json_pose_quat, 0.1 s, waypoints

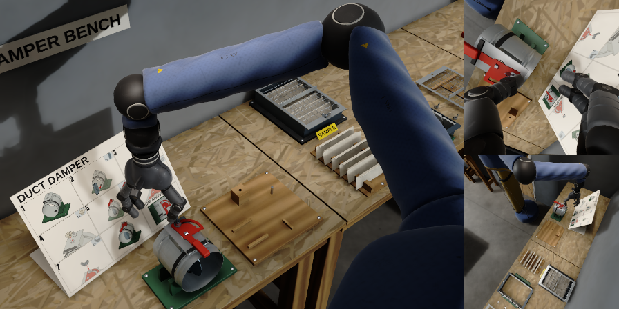R 802 -369 1098, -1 0 -100, 94 33 0, 69, tips 0 -46 175, 15 46 176, -15 46 177. Base. Camera 135 191 2086, 44 -58 -68, -79 -61 0
{"arm": {"position": [0.802, -0.369, 1.098], "rotation": [0.003, -0.580, -0.815, 0.001], "gripper": 0.069, "thumb": [0.000, -0.046, 0.175], "index": [0.015, 0.046, 0.176], "middle": [-0.015, 0.046, 0.177]}, "base": [0.000, 0.000, 0.000]}

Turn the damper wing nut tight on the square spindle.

{"arm": {"position": [0.803, -0.371, 1.097], "rotation": [0.001, -0.572, -0.820, 0.001], "gripper": 0.073, "thumb": [0.000, -0.049, 0.175]}, "base": [0.000, 0.000, 0.001]}
